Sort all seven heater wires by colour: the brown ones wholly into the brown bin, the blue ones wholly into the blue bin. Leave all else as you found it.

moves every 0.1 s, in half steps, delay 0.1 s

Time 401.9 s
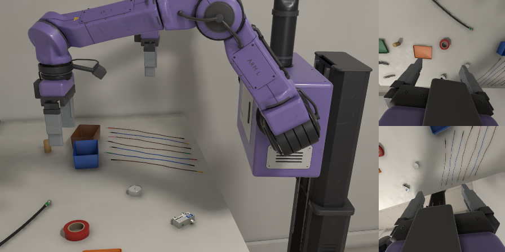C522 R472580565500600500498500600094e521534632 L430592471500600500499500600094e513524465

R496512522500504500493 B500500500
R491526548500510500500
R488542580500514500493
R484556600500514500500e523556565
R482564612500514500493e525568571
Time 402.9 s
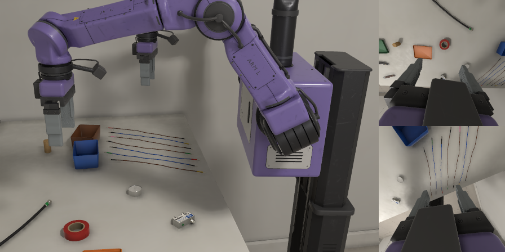C522 R466599595500600499514501599061e529555652 L430592471500600500499500600094e513524465

R482588604501514501493
R484592600500514500500
R486596595500514500493
R486600593501516499500
R485604588503516500493
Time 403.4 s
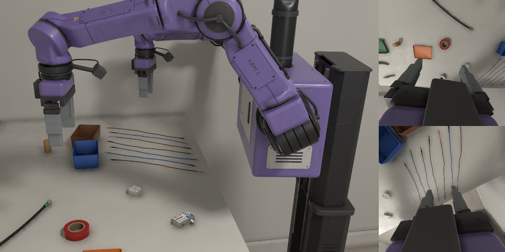C522 R463618616500600499524501597047e535570659 L430592471500600500499500600094e513524465

R486608584503516500500
R487612579501514501493
R489612572501514501500
R491600559501514501493
R493578544501514501500
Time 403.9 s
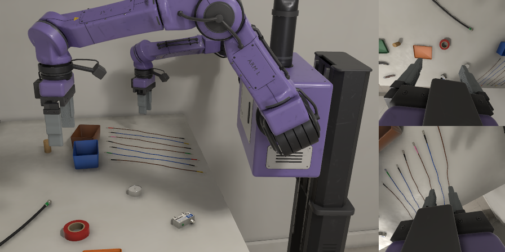C522 R460640632501600500534500594026e538577660 L430592471500600500499500600094e513524465

R496548525501510501496
hold
hold
hold
hold
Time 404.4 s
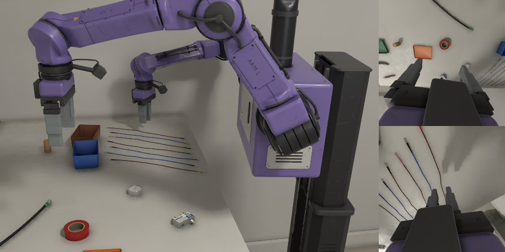C522 R459648636500600500539500592022e538578660 L430592471500600500499500600094e513524465

R500536500500502500500
R501568499500504500500
R501578499501504499500
R500558500504502499500
R499534501
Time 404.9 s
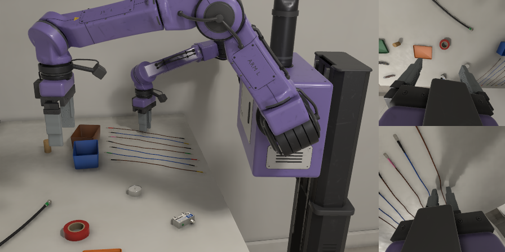C522 R459659636501600501541499591022e535577660 L430592471500600500499500600094e513524465

R500518500
hold
hold
hold
R501506501
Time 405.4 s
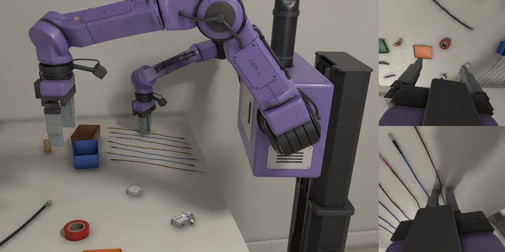C522 R459660636500600502541498591022e534577659 L430592471500600500499500600094e513524465

R501502501500500500493
hold
R501502501501500499493
hold
R500502500501500499497
